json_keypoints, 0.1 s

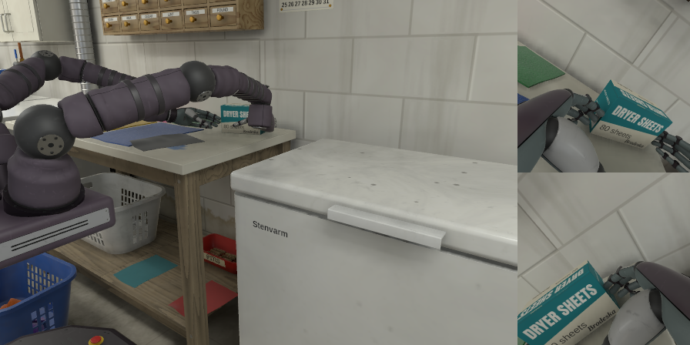R 874 -73 895, 25 91 -34, 96 -26 0, 114, tips 15 -24 137, 20 110 140, 4 109 141, -13 110 136, -28 111 118. L 806 59 894, 45 -83 -34, -88 -48 0, 114, tips 15 24 137, 21 -109 141, 4 -109 140, -13 -110 136, -28 -111 118. Camera -314 -1067 1181, 74 60 -30, 62 -78 -2
{"right": {"points": [844.5, -182.1, 936.4, 809.6, -55.6, 895.3, 939.0, -91.2, 895.0], "thumb": [15.1, -24.5, 137.4], "index": [20.5, 110.0, 140.1], "middle": [4.0, 109.5, 140.5], "ring": [-12.5, 110.0, 135.9], "little": [-28.1, 111.1, 118.1]}, "left": {"points": [752.5, 157.7, 935.6, 747.3, 26.7, 894.1, 865.3, 90.6, 894.6], "thumb": [15.1, 24.5, 137.4], "index": [20.9, -109.4, 140.5], "middle": [4.0, -109.4, 140.5], "ring": [-12.5, -110.0, 135.9], "little": [-28.0, -111.1, 118.1]}}

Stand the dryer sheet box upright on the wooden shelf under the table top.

{"right": {"points": [842.5, -182.8, 936.3, 804.6, -57.1, 895.3, 934.8, -89.7, 895.0], "thumb": [15.1, -24.4, 137.4], "index": [21.4, 106.8, 141.1]}, "left": {"points": [742.3, 154.4, 935.6, 735.8, 23.3, 894.3, 854.4, 86.2, 894.6], "thumb": [15.0, 24.4, 137.4], "index": [21.3, -107.3, 141.0]}}
